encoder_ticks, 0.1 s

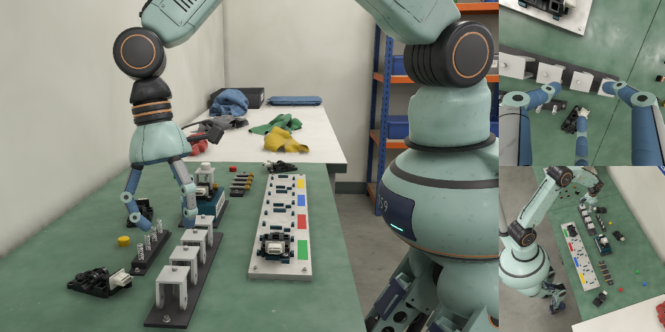R joints -9 38 90 13 51 -62, 500 136 108, -13 18 -97, 48 87 10, 70, tips 0 -43 146, 38 22 147, -37 21 146. Torso joints 278. Base. Camera 471 773 364, -14 -95 -27, -99 15 -2
1943,2486,3066,2201,2629,1345,70,0,-43,146,38,22,147,-37,21,146,278,0,0,2048

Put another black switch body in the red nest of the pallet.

1938,2587,2874,2170,2736,1242,71,0,-44,146,37,22,147,-38,22,146,278,0,0,2048
